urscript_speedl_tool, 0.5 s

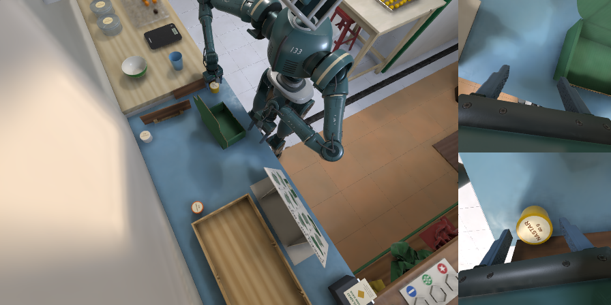R -96 1078 883, 0 100 1, -83 1 -56, 80. L 132 993 497, -34 90 -26, -61 0 79, 82. Base. Camera 1129, 0 93 37, 100 0 0

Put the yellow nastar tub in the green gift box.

speedl(in_tool([0.000, -0.001, 0.048, 0.00, 0.00, 0.00]), a=5) # right
rq_move(69) # right
speedl(in_tool([0.000, 0.000, 0.000, 0.00, 0.00, 0.00]), a=5) # left
rq_move(65) # left
set_base([0.000, 0.000, 0.000])
